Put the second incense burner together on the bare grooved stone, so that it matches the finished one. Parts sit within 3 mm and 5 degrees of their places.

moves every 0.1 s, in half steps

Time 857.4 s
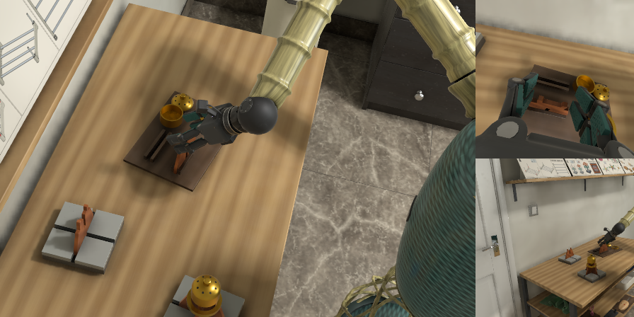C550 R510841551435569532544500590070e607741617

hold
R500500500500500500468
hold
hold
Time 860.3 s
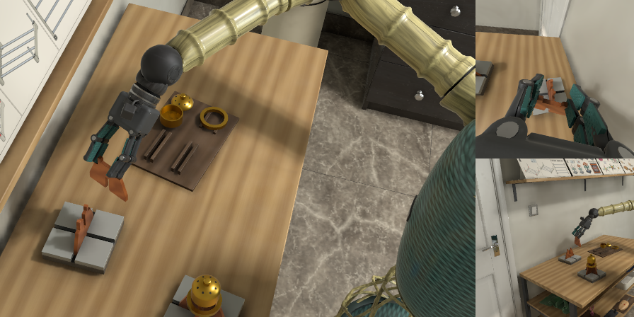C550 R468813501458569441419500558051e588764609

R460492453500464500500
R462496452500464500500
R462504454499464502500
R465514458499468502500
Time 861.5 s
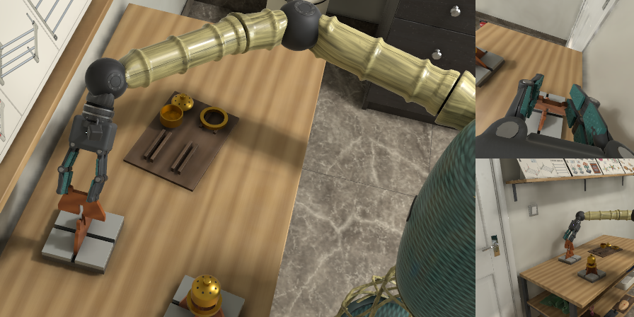C550 R457818487482568429403500525051e571786589

R503508497502496501500
R503524497
R500538500
R500542500
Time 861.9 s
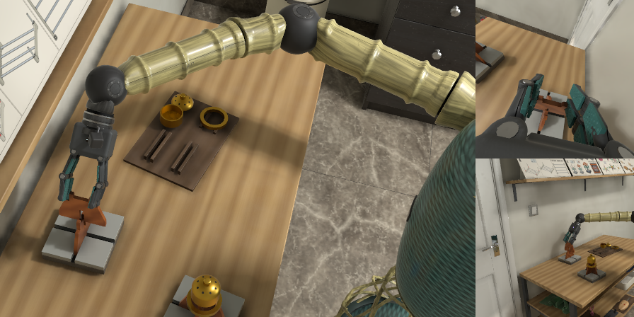C550 R457824487483569429403499523051e570789589

R499534498
R499518498
R502506499
hold
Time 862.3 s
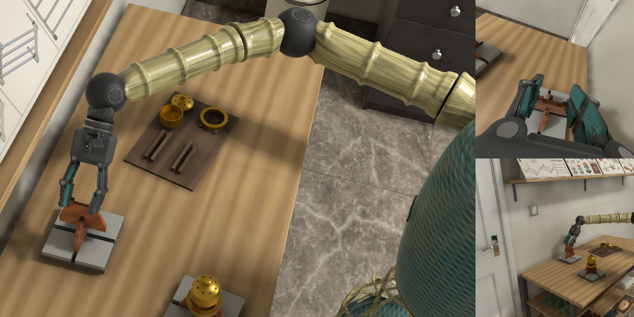C550 R457828487483569429403499523051e570791589

hold
hold
R500504500
R500508500498500499500
R500510500
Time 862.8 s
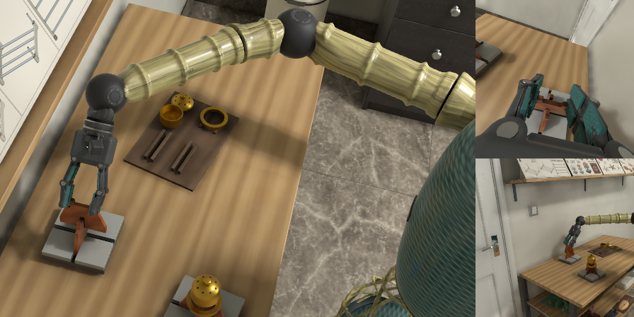C550 R457829487483568429403500523051e570792589

R500510500
R500508500
R500508500
R500510500
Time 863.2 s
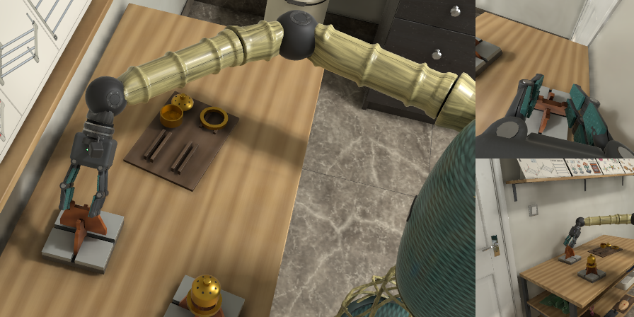C550 R457831487483568429403500523051e570794589

R500510500
R500510500
R500508500
R501510498
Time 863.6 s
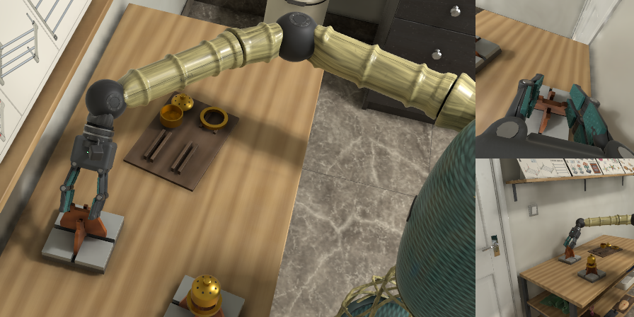C550 R457834487483568429403500523051e570795589

R501510498
R500510500
R500510500
R500510500
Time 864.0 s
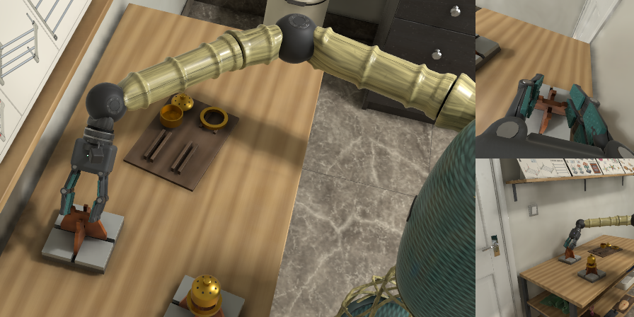C550 R457836487483568429403500523051e570796589

R500510500
R500510500
R500510500
R500510500
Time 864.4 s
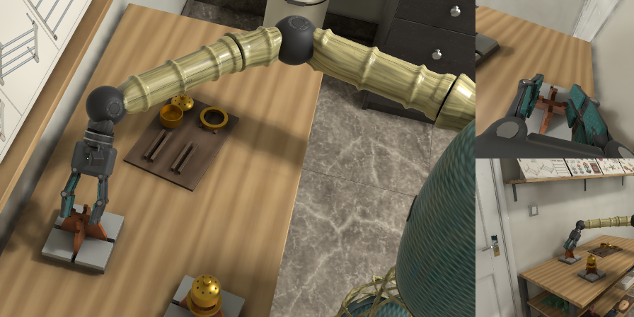C550 R457838487483568429403500523051e570798589

R502510499
R502508499
R500510500
hold
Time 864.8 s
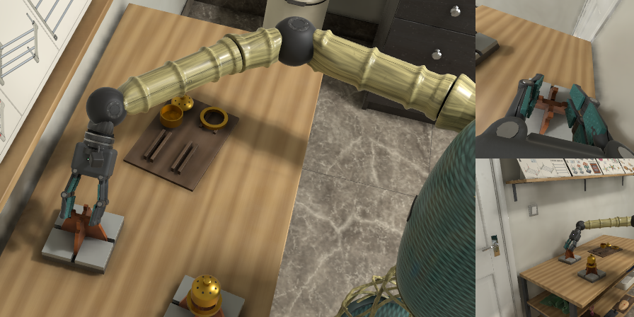C550 R457839487483568428403500523051e570799589

R500500500
hold
hold
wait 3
R499500498500500500523
